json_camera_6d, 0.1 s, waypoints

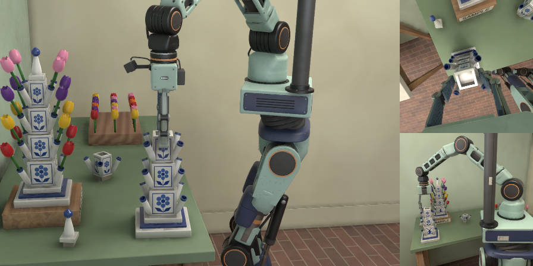R -92 4 1328, -3 96 29, -11 -29 95, 69. Base. Camera 643, 3 -96 -29
{"arm": {"position": [-0.092, 0.004, 1.328], "rotation": [-0.993, 0.005, -0.118, -0.114, -0.292, 0.949], "gripper": 0.069}, "base": [0.000, 0.000, 0.000]}

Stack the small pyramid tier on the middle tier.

{"arm": {"position": [-0.092, -0.010, 1.324], "rotation": [-0.994, 0.001, -0.109, -0.104, -0.290, 0.951], "gripper": 0.069}, "base": [0.000, 0.000, 0.000]}
